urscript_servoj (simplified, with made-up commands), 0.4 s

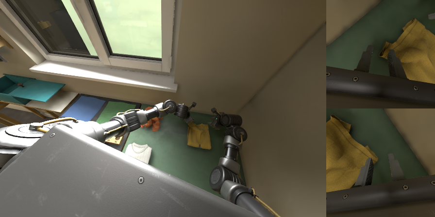R joints 22 -10 11 79 -28 -75 -56, 628 -145 93, 42 28 -86, 89 -29 34, 32. L joints 37 9 -51 77 -40 -53 50, 598 6 94, 46 -30 -83, -66 -74 -10, 32. Torso joints 899. Base. Head 22 53. Camera 120 28 786, 56 23 -80, 37 -93 0
right: servoj([0.3801, -0.1720, 0.1877, 1.3808, -0.4931, -1.3019, -0.9858])
right: rq_move(181)
left: servoj([0.6451, 0.1611, -0.8973, 1.3461, -0.6903, -0.9330, 0.8698])
left: rq_move(181)
set_torso([0.899])
set_base([0.000, 0.000, 0.0000])
set_head([0.3844, 0.9254])

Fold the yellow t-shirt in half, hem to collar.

right: servoj([0.3729, -0.1725, 0.2001, 1.3936, -0.5007, -1.3081, -0.9849])
left: servoj([0.6477, 0.1547, -0.9005, 1.3387, -0.6912, -0.9288, 0.8645])
set_base([0.001, 0.000, 0.0008])
set_head([0.3820, 0.9254])
